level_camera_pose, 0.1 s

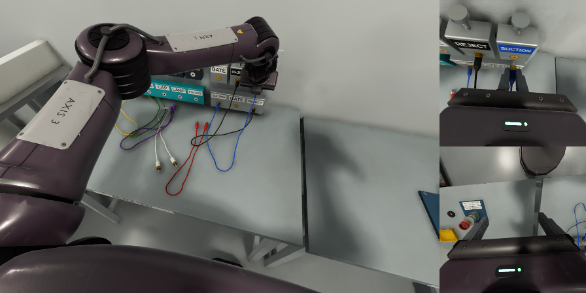R 441 202 112, 0 100 0, -97 0 24, 110. L 138 400 585, 16 77 62, 97 -1 -24, 13. Base. Head 14 52. Camera 583, 0 79 61, 100 0 0
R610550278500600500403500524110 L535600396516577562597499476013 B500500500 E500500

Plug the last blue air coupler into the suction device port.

L535600398516577562597499476000
